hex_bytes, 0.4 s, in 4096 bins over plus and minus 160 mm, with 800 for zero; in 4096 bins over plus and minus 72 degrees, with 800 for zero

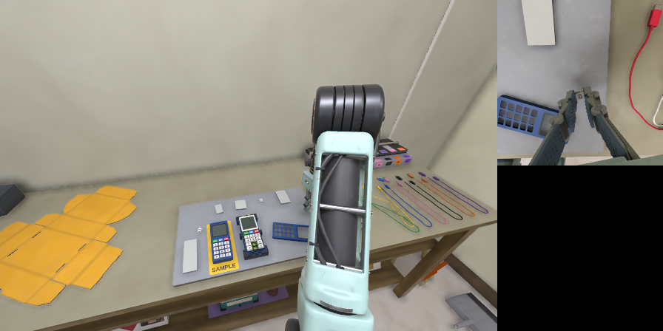R 252 595 557, 1 100 1, 89 -1 45, 15. Base. Camera 659, 0 57 82, 100 0 0

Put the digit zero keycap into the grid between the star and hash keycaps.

7142567008018008A2EB2800800800
